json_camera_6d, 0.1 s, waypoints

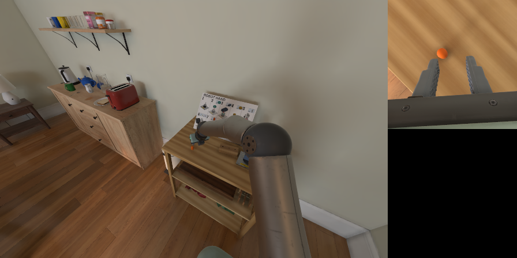R 18 86 845, -16 39 91, 95 -20 25, 36. Base. Camera 1486, 0 -78 -63
{"arm": {"position": [0.018, 0.086, 0.845], "rotation": [-0.274, -0.900, 0.338, 0.949, -0.196, 0.249], "gripper": 0.036}, "base": [0.000, 0.000, 0.000]}

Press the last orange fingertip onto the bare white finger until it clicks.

{"arm": {"position": [0.003, 0.090, 0.852], "rotation": [-0.289, -0.897, 0.335, 0.944, -0.208, 0.255], "gripper": 0.036}, "base": [0.000, 0.000, 0.000]}
